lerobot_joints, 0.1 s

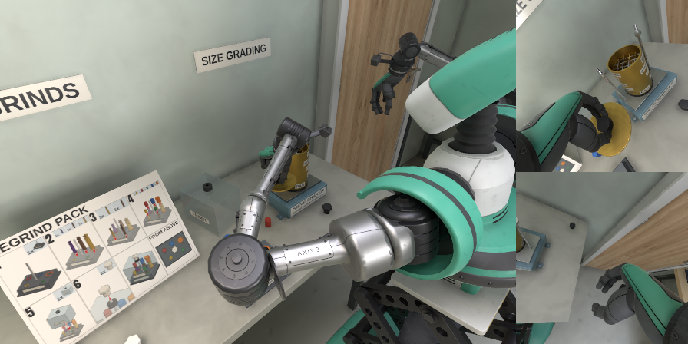R joints 116 75 -75 121 92 -109 67, 395 -290 312, -28 11 -95, 87 -38 -30, 26, tips 15 26 124, 24 67 125, 6 67 125, -10 40 66, -21 40 59. L joints 83 68 -58 134 70 -82 47, 438 166 227, 1 1 -100, -96 28 -1, 24, tips 15 -28 124, 24 -67 125, 6 -67 125, -10 -43 56, -22 -42 51. Torso joints 228. Base. Camera -70 622 712, 66 -49 -56, -63 -78 -5
{"right_j1.pos": 116.0, "right_j2.pos": 75.0, "right_j3.pos": -75.1, "right_j4.pos": 120.6, "right_j5.pos": 92.0, "right_j6.pos": -108.9, "right_j7.pos": 67.0, "right_grip.pos": 27, "right_thumb_x.pos": 15.0, "right_thumb_y.pos": 26.2, "right_thumb_z.pos": 124.1, "right_index_x.pos": 23.9, "right_index_y.pos": 67.1, "right_index_z.pos": 125.2, "right_middle_x.pos": 6.2, "right_middle_y.pos": 67.4, "right_middle_z.pos": 125.4, "right_ring_x.pos": -9.8, "right_ring_y.pos": 40.1, "right_ring_z.pos": 65.9, "right_little_x.pos": -20.9, "right_little_y.pos": 39.5, "right_little_z.pos": 59.4, "left_j1.pos": 82.7, "left_j2.pos": 67.6, "left_j3.pos": -58.2, "left_j4.pos": 133.9, "left_j5.pos": 69.8, "left_j6.pos": -81.7, "left_j7.pos": 47.1, "left_grip.pos": 26, "left_thumb_x.pos": 14.6, "left_thumb_y.pos": -27.6, "left_thumb_z.pos": 123.9, "left_index_x.pos": 24.0, "left_index_y.pos": -67.0, "left_index_z.pos": 124.8, "left_middle_x.pos": 6.3, "left_middle_y.pos": -67.2, "left_middle_z.pos": 124.9, "left_ring_x.pos": -10.0, "left_ring_y.pos": -42.9, "left_ring_z.pos": 55.6, "left_little_x.pos": -21.9, "left_little_y.pos": -41.6, "left_little_z.pos": 50.5, "t1.pos": 228.1, "forward.pos": 0.0, "left.pos": 0.0, "turn_left.pos": 0.0}

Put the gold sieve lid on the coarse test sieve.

{"right_j1.pos": 116.3, "right_j2.pos": 75.1, "right_j3.pos": -74.9, "right_j4.pos": 120.5, "right_j5.pos": 92.2, "right_j6.pos": -109.1, "right_j7.pos": 66.9, "right_grip.pos": 27, "right_thumb_x.pos": 15.0, "right_thumb_y.pos": 26.2, "right_thumb_z.pos": 124.2, "right_index_x.pos": 23.9, "right_index_y.pos": 67.2, "right_index_z.pos": 125.1, "right_middle_x.pos": 6.2, "right_middle_y.pos": 68.1, "right_middle_z.pos": 125.4, "right_ring_x.pos": -9.9, "right_ring_y.pos": 40.1, "right_ring_z.pos": 65.5, "right_little_x.pos": -21.4, "right_little_y.pos": 39.4, "right_little_z.pos": 58.9, "left_j1.pos": 87.2, "left_j2.pos": 56.4, "left_j3.pos": -58.8, "left_j4.pos": 132.3, "left_j5.pos": 70.1, "left_j6.pos": -87.8, "left_j7.pos": 50.7, "left_grip.pos": 10, "left_thumb_x.pos": 15.3, "left_thumb_y.pos": -42.6, "left_thumb_z.pos": 119.9, "left_index_x.pos": 23.0, "left_index_y.pos": -60.0, "left_index_z.pos": 123.0, "left_middle_x.pos": 5.8, "left_middle_y.pos": -59.7, "left_middle_z.pos": 122.4, "left_ring_x.pos": -10.1, "left_ring_y.pos": -43.1, "left_ring_z.pos": 55.4, "left_little_x.pos": -21.2, "left_little_y.pos": -40.8, "left_little_z.pos": 51.1, "t1.pos": 226.6, "forward.pos": 0.0, "left.pos": 0.0, "turn_left.pos": 0.0}
